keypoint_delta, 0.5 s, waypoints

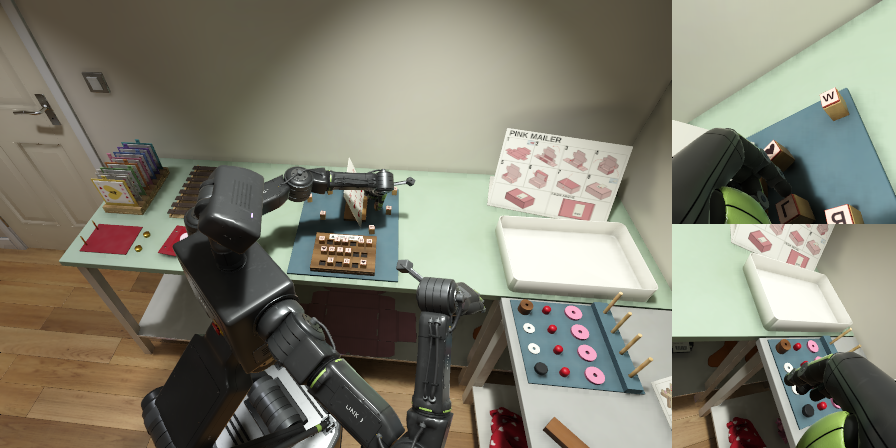R 244 816 492, 0 100 0, 78 0 62, 96, tips 15 -12 123, 21 106 124, 4 106 125, -13 107 122, -28 104 102. L 140 1066 1141, 0 100 0, 15 0 -99, 15, tips 15 -26 124, 16 -68 126, 7 -44 74, -10 -40 66, -21 -39 59. Base. Camera 1107, -2 72 70, 100 2 0

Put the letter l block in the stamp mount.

R500500499 L499499501499501505500501496t500497500i500503500m500500500r500500499l500500500 B500500500
